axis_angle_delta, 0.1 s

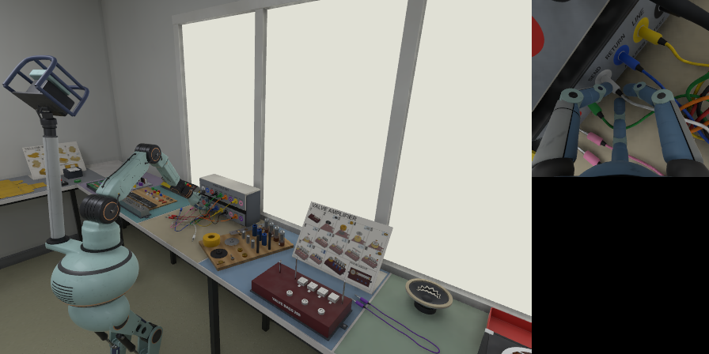R 667 -102 50, 51 -49 -71, -78 9 -62, 17, tips 0 -22 147, 14 6 145, -12 6 145. Base. Camera -872 -1080 857, 89 33 -31, 35 -94 2

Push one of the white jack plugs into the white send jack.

position: -0.3 0.0 0.1; rotation: 0.26 0.97 0.03 0.1; gripper: 3.3; thumb: 0.0 0.3 -0.1; index: 0.8 0.8 0.3; middle: -1.2 1.1 0.3
base: 0.0 0.0 0.0
